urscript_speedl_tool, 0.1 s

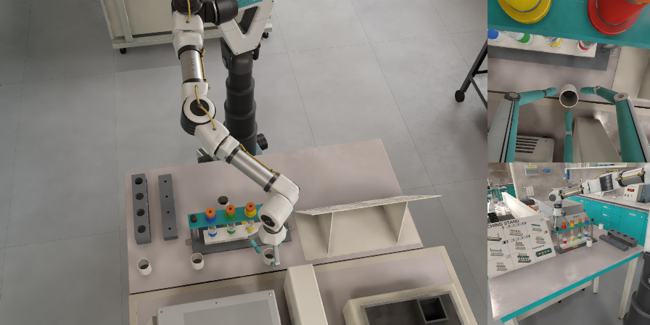R 98 1545 674, 0 100 0, 97 0 -24, 56, tips 0 -34 200, 30 17 200, -30 17 199. Base. Camera 1624, 1 83 56, 100 -1 0

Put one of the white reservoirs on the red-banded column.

speedl(in_tool([0.000, 0.002, 0.034, 0.00, 0.00, 0.00]), a=5)
rq_move(173)
set_thumb([0.000, 0.000, 0.000])
set_index([0.000, 0.000, 0.000])
set_middle([0.000, 0.000, 0.000])
set_base([0.000, 0.000, 0.00])
